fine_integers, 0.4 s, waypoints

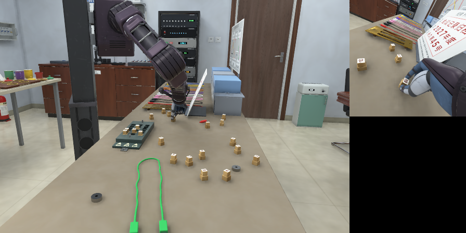R 296 -89 24, -22 19 -96, 65 76 0, 6, tips 13 26 104, 13 53 105, 5 36 63, -8 34 56, -18 33 50. Base. Camera -68 -1168 359, 31 91 -28, 95 -32 1
29616,-8874,2407,-9993,-26806,-1505,558,1312,2650,10437,1330,5293,10505,536,3643,6250,-791,3396,5561,-1822,3293,4957,0,0,0

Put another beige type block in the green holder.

29590,-8875,2813,-9994,-26806,-1505,12,1312,3177,10267,1317,4811,10339,536,3643,5951,-791,3396,5361,-1722,3293,4757,-7,-18,-1
